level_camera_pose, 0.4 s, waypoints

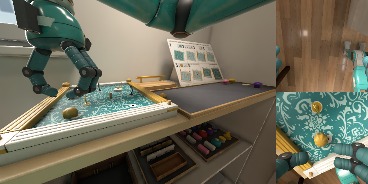R -142 63 168, -1 99 -11, 99 0 -11, 34, tips 0 -27 130, 12 24 131, -12 24 130. L -457 -32 -28, -6 100 -4, 91 8 41, 126, tips 0 75 145, 12 -74 147, -12 -74 147. Base. Head -23 17. Camera 923, 0 30 96, 100 0 0
R465516292499599489599500489034t500500500i500500500m500500500 L386492243494600496591508541126t500500500i500500500m500500500 B500500500 E500500

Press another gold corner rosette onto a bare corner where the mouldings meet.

R465517293499599488599500489031t500502500i500499500m500499500 E501500
